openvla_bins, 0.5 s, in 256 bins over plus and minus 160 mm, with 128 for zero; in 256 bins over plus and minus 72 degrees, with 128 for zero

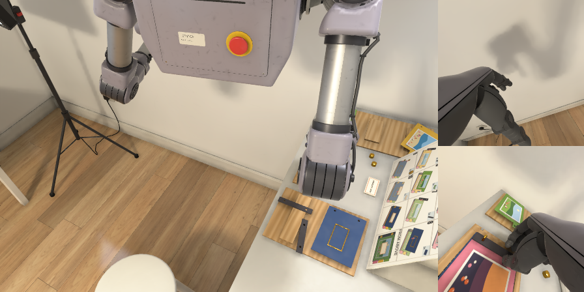R 400 16 1127, 8 63 77, 49 -70 52, 16, tips 15 32 124, 22 62 125, 5 62 125, -11 40 65, -27 38 58. L -198 -363 1356, 5 68 73, -28 71 -65, 96, tips 15 12 123, 26 -105 124, 5 -106 125, -16 -106 122, -40 -102 103. Base. Camera 1619, -5 -69 -73

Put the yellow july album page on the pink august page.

128 123 121 128 128 128 48 128 128 128 128 128 128 128 128 128 128 128 129 128 128 128 128 128 128 128 128 128 255 128 128 128 128 128 128 128 128 128 128 128 128 128 128 128 128 128 128
